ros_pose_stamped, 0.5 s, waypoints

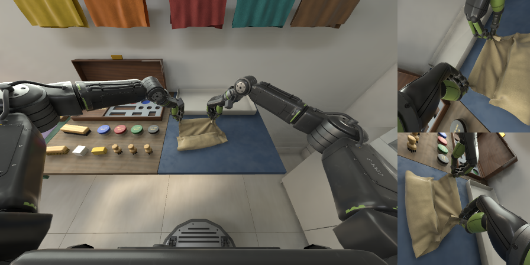R 593 -75 875, 0 0 -100, 52 85 0, 0, tips 16 45 122, 21 57 125, 4 55 124, -13 52 122, -28 54 109. L 584 104 873, -7 5 -100, -86 50 9, 0, tips 16 -45 122, 22 -57 126, 4 -50 123, -13 -49 122, -28 -51 109. Base. Head 0 49. Camera 103 0 1324, 66 0 -75, 0 -100 0
right_pose: {position: {x: 0.5929, y: -0.0746, z: 0.8748}, orientation: {x: 0.270, y: 0.963, z: -0.002, w: 0.000}}
right_gripper: {position: 0.0000}
right_thumb: {thumb_x: 0.0161, thumb_y: 0.0453, thumb_z: 0.1219}
right_index: {index_x: 0.0209, index_y: 0.0565, index_z: 0.1254}
right_middle: {middle_x: 0.0037, middle_y: 0.0552, middle_z: 0.1242}
right_ring: {ring_x: -0.0128, ring_y: 0.0517, ring_z: 0.1220}
right_little: {little_x: -0.0278, little_y: 0.0537, little_z: 0.1094}
left_pose: {position: {x: 0.5843, y: 0.1043, z: 0.8735}, orientation: {x: 0.497, y: -0.867, z: -0.040, w: 0.018}}
left_gripper: {position: 0.0000}
left_thumb: {thumb_x: 0.0156, thumb_y: -0.0454, thumb_z: 0.1220}
left_index: {index_x: 0.0216, index_y: -0.0568, index_z: 0.1260}
left_middle: {middle_x: 0.0041, middle_y: -0.0503, middle_z: 0.1230}
left_ring: {ring_x: -0.0127, ring_y: -0.0491, ring_z: 0.1218}
left_little: {little_x: -0.0277, little_y: -0.0511, little_z: 0.1093}
base: {forward: 0.0000, left: 0.0000, turn_left: 0.000}
head: {pan: 0.002, tilt: 0.850}

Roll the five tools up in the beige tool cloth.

right_pose: {position: {x: 0.5687, y: -0.0761, z: 0.8969}, orientation: {x: 0.279, y: 0.960, z: 0.007, w: 0.002}}
right_thumb: {thumb_x: 0.0171, thumb_y: 0.0572, thumb_z: 0.1168}
right_index: {index_x: 0.0202, index_y: 0.0455, index_z: 0.1213}
right_middle: {middle_x: 0.0039, middle_y: 0.0525, middle_z: 0.1230}
right_ring: {ring_x: -0.0128, ring_y: 0.0522, ring_z: 0.1220}
right_little: {little_x: -0.0277, little_y: 0.0536, little_z: 0.1094}
left_pose: {position: {x: 0.5570, y: 0.1013, z: 0.9112}, orientation: {x: 0.490, y: -0.871, z: -0.018, w: 0.005}}
left_thumb: {thumb_x: 0.0170, thumb_y: -0.0571, thumb_z: 0.1167}
left_index: {index_x: 0.0203, index_y: -0.0447, index_z: 0.1214}
left_middle: {middle_x: 0.0042, middle_y: -0.0492, middle_z: 0.1225}
left_ring: {ring_x: -0.0127, ring_y: -0.0495, ring_z: 0.1218}
left_little: {little_x: -0.0276, little_y: -0.0511, little_z: 0.1093}
base: {forward: 0.0001, left: 0.0000, turn_left: 0.000}
